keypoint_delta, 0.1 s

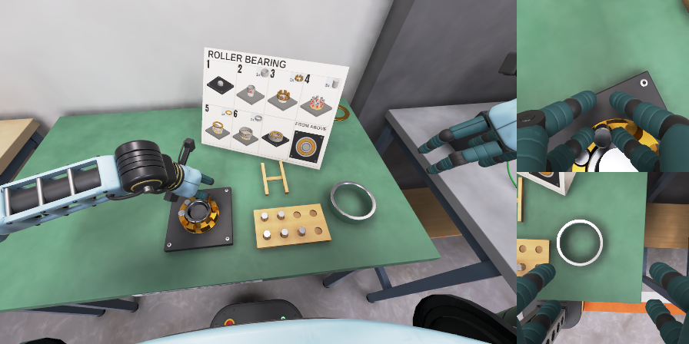R 332 258 228, -5 95 30, 99 0 16, 78, tips 19 -48 131, 19 47 131, -19 47 131, -19 -47 131. L -158 462 297, 14 90 41, 95 0 -32, 10, tips 18 13 131, 19 -13 131, -19 -15 131, -19 15 131. Base. Camera 538, 0 80 60, 100 0 0

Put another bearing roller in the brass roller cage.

R500500500495500499504500500i500500500m500500500r500500500 L500506500t500500500i500500499m500511496r500489496 B500500500
